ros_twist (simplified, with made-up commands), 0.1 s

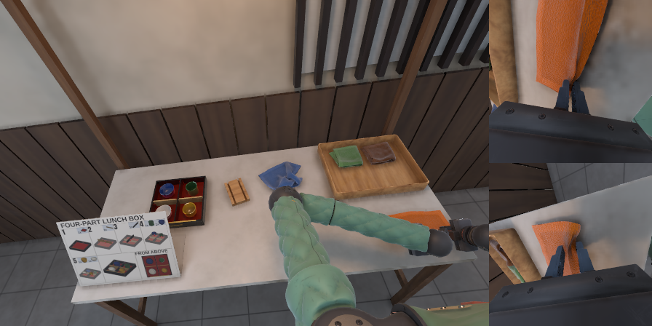R 505 -374 827, 53 1 -85, -85 -1 -53, 24. L 506 -204 827, 53 1 -85, -85 0 -53, 7. Base. Camera 46 353 1878, 67 4 -74, -6 -99 -10

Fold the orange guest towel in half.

right_twist: {linear: {x: 0.000, y: 0.000, z: 0.000}, angular: {x: 0.00, y: 0.00, z: 0.00}}
right_gripper: {position: 0.024}
left_twist: {linear: {x: 0.000, y: 0.000, z: 0.000}, angular: {x: 0.00, y: 0.00, z: 0.00}}
left_gripper: {position: 0.028}
cmd_vel: {linear: {x: 0.000, y: 0.000}, angular: {z: 0.00}}
